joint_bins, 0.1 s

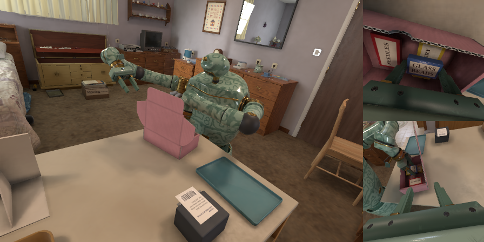R joints 125 54 -74 75 -77 109 -90, 613 -238 241, 1 80 -61, 100 -2 0, 50. L joints 120 17 -87 110 -136 114 55, 541 19 41, 29 0 -96, -1 100 0, 74. Torso joints 93. Base. Camera 1215 465 550, -75 -49 -45, -59 80 13

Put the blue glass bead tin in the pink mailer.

128 128 128 128 128 128 128 115 128 128 128 129 128 128 128 158 128 128 128 128
